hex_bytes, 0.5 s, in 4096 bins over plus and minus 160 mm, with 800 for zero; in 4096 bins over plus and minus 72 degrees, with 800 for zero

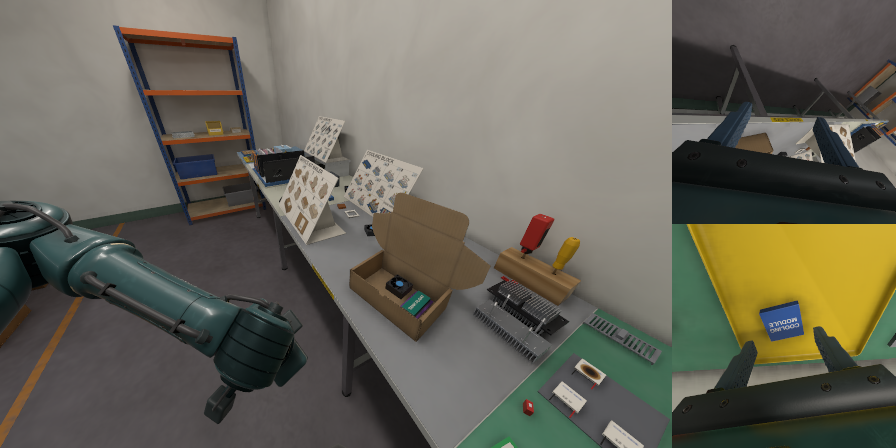R 818 484 93, 20 97 16, -64 0 77, 74. L -105 392 256, -11 81 58, -65 -50 57, 80. Base. Camera 545, 0 50 86, 100 0 0

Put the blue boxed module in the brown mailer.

87D81E9E58018097E0544800800800800800800461800800800
